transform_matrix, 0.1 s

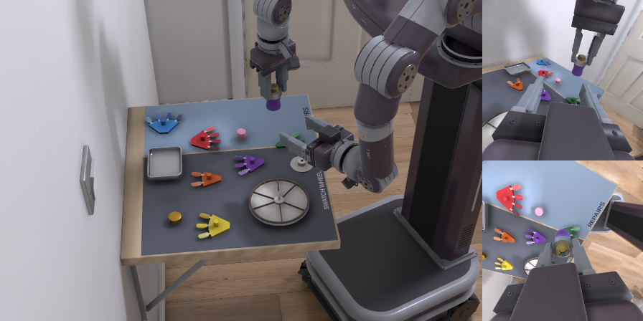R 361 -83 158, -1 -1 -100, -98 -19 1, 36. L 374 55 143, 27 -95 -13, -96 -27 0, 70. Base. Camera 990 1103 1244, -30 -65 -70, -90 44 -3
right matrix: 0.195 -0.981 -0.012 0.361 -0.981 -0.195 -0.009 -0.083 0.007 0.013 -1.000 0.158; gripper: 0.036
left matrix: 0.034 -0.963 0.269 0.374 -0.130 -0.271 -0.954 0.055 0.991 -0.002 -0.135 0.143; gripper: 0.070
base: 0.000 0.000 0.000

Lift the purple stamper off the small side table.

right matrix: -0.169 -0.986 -0.007 0.371 -0.985 0.169 -0.009 -0.056 0.010 0.006 -1.000 0.167; gripper: 0.026
